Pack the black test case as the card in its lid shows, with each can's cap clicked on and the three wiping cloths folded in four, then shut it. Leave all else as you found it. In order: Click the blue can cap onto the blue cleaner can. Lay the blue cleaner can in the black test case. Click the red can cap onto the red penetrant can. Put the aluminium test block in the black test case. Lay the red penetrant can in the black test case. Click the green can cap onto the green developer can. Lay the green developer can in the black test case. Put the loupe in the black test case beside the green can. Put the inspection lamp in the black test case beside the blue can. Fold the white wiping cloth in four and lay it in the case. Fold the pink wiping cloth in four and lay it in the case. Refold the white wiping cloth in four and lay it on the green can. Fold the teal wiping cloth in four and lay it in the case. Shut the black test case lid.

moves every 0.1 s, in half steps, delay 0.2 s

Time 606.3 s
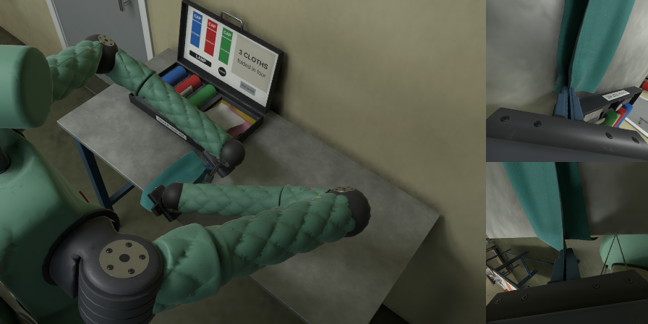C552 R440825449458584534565554447002e567724386 L480825494461584538435446553002e397725521

R506502486 L493498498
R506502486 L494500497
R503500489 L496500496
L497498497
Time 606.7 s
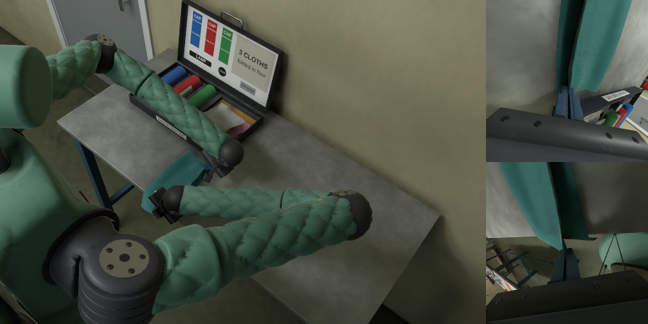C552 R441826447458584534565554447002e568725384 L479826494461584538435446554002e396725521

hold
hold
hold
hold
hold
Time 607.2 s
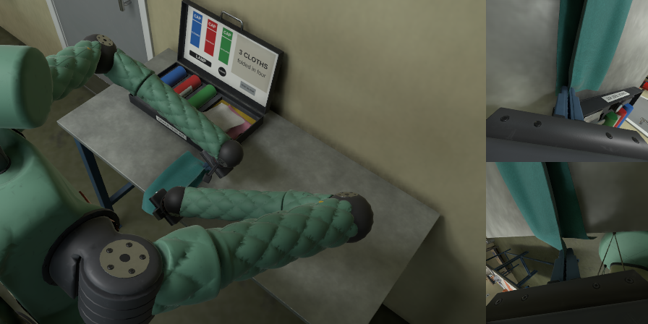C552 R442826446458584534565554447002e568725383 L478826494461584538435446554002e396725521

hold
R500498497500500500516 L499498499500500500516
Re500488508
hold
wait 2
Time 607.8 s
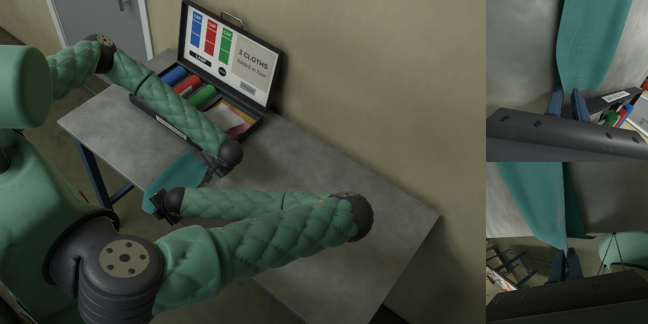C552 R442826446458584534565554447018e568724384 L478826494461584538435446554018e396725521

hold
hold
hold
R499494496 L502492496
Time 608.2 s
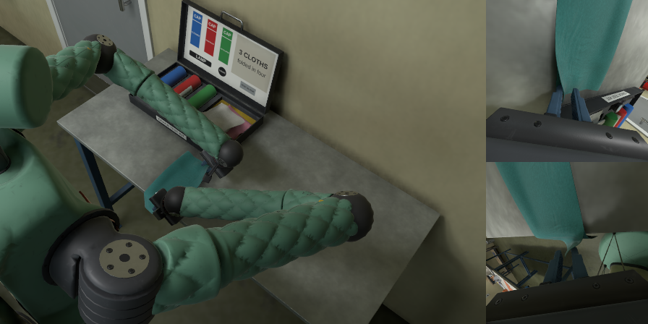C552 R442826446458584534565554447018e568724384 L478826494461584538435446554018e396726521

R503488494 L504486493
R510476488 L510474488
R519462482e520458489 L515460481e526486498
R523450478e526446487 L521450475
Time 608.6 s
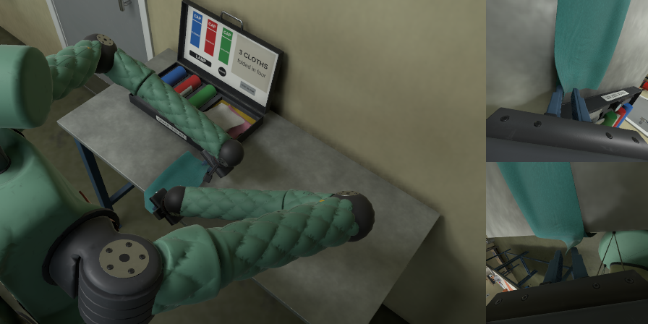C552 R443824445458584534565554447018e569723382 L479824493461584538435446554018e397725521

R525446477e529440484 L525446474
R519458479e522454485 L520456478
R509478489e510472496
R500494497e503484506 L499494499
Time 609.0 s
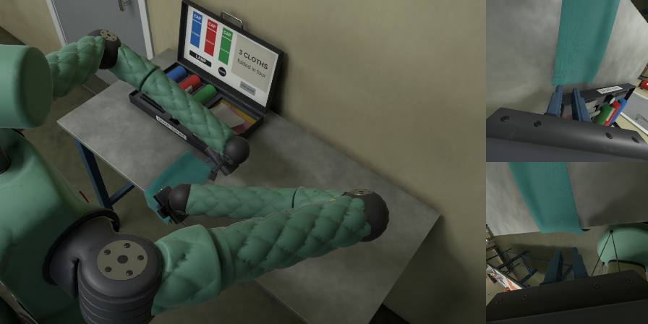C552 R448814441458584535565554447018e575714378 L484814488461584538435446554018e401720521

hold
hold
hold
hold
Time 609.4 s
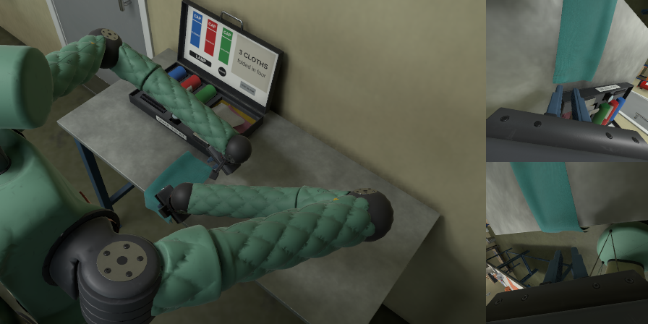C552 R448813441458584534565554447018e575713378 L484813488461584538436446554018e402720521

R496498498
hold
hold
L497498500
